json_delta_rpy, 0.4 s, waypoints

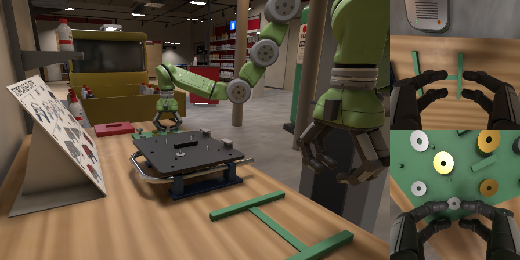R 446 -446 -3, 0 0 -100, 91 -41 0, 18, tips 18 -18 130, 18 16 130, -18 14 129, -18 -15 130. L 433 310 113, 0 0 -100, -1 100 0, 24, tips 18 20 131, 18 -20 131, -18 -20 131, -18 20 130. Base. Camera 818 536 302, -44 -85 -28, -89 46 0

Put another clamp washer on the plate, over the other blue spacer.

{"right": {"position": {"x": 18.3, "y": 46.1, "z": 36.6}, "rotation": {"roll": 0.0, "pitch": 0.0, "yaw": 2.0}, "grip": 0.03, "thumb": {"thumb_x": 0.0, "thumb_y": 6.1, "thumb_z": -1.8}, "index": {"index_x": 0.0, "index_y": -8.1, "index_z": -3.0}, "middle": {"middle_x": 0.0, "middle_y": -5.5, "middle_z": -1.8}, "ring": {"ring_x": 0.0, "ring_y": 5.2, "ring_z": -2.0}}, "left": {"position": {"x": 0.0, "y": -0.3, "z": 0.1}, "thumb": {"thumb_x": 0.0, "thumb_y": 0.7, "thumb_z": -0.5}, "index": {"index_x": 0.0, "index_y": -0.2, "index_z": 0.3}, "middle": {"middle_x": 0.0, "middle_y": -0.7, "middle_z": -0.2}, "ring": {"ring_x": 0.0, "ring_y": 0.6, "ring_z": 0.0}}, "base": {"forward": -0.1, "left": -0.1, "turn_left": 0.0}}
